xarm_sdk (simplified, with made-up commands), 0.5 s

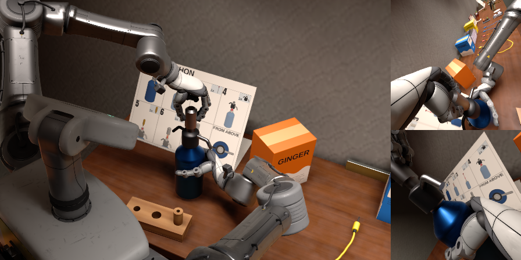R 573 270 127, -59 79 -18, 80 60 0, 72, tips 11 4 133, 25 95 135, 8 89 137, -10 96 132. L 586 250 310, 2 1 -100, -87 49 -1, 27, tips 15 -27 134, 26 -70 135, 7 -71 135, -11 -47 60. Base. Camera -215 -567 1212, 54 54 -64, 72 -69 3
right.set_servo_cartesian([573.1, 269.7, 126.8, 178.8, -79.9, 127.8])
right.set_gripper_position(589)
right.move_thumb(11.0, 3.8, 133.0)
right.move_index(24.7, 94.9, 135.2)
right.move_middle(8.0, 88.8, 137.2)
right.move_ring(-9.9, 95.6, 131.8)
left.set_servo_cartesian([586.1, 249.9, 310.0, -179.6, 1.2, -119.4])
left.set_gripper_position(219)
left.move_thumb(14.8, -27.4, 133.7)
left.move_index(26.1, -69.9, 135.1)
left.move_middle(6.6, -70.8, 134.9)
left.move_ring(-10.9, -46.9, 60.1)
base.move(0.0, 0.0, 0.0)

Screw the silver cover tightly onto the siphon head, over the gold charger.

right.set_servo_cartesian([572.9, 269.9, 128.6, 178.7, -79.2, 128.0])
right.set_gripper_position(466)
right.move_thumb(1.1, 31.0, 130.9)
right.move_index(24.0, 73.9, 135.8)
right.move_middle(7.2, 67.8, 131.4)
right.move_ring(-9.6, 90.0, 131.8)
left.set_servo_cartesian([586.1, 252.2, 313.6, -179.9, -0.1, -111.1])
left.set_gripper_position(241)
left.move_thumb(14.8, -26.3, 133.6)
left.move_index(26.6, -71.9, 135.0)
left.move_middle(6.6, -71.9, 134.9)
left.move_ring(-10.9, -47.0, 60.1)
